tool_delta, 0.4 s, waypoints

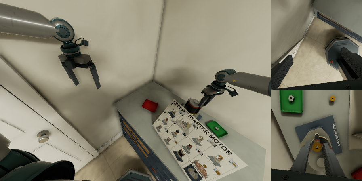R 507 545 432, 0 100 0, -97 0 -24, 32. L -274 321 400, 0 100 0, 98 0 -21, 128. Base. Camera 1611, 0 68 73, 100 0 0

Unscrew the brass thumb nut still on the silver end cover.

R501500500500500626500 L500500500500500500500 B500500500
